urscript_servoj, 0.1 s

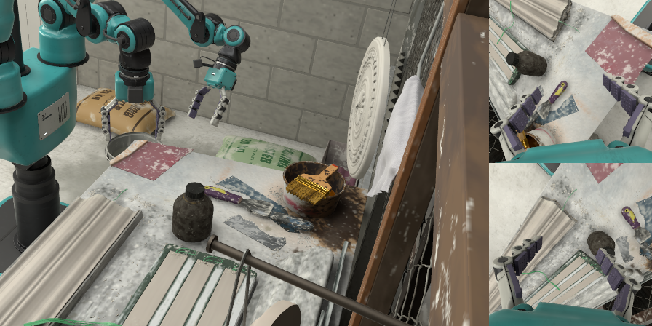R joints 18 25 109 0 90 42, 560 -354 260, -1 0 -100, 86 50 -1, 105. L joints -9 47 120 36 92 55, 633 -69 177, -14 -58 -80, -74 60 -31, 116. Torso joints 158. Camera 1082 -1419 994, -18 81 -55, 95 30 12
servoj([0.3196, 0.4301, 1.9089, -0.0026, 1.5742, 0.7253]) # right
rq_move(24) # right
servoj([-0.1536, 0.8166, 2.0873, 0.6367, 1.6142, 0.9639]) # left
rq_move(0) # left
set_torso([0.158])

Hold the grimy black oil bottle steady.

servoj([0.2950, 0.4951, 1.8913, -0.0033, 1.5677, 0.9594]) # right
rq_move(31) # right
servoj([-0.1591, 0.8680, 2.1692, 0.7684, 1.5493, 1.1214]) # left
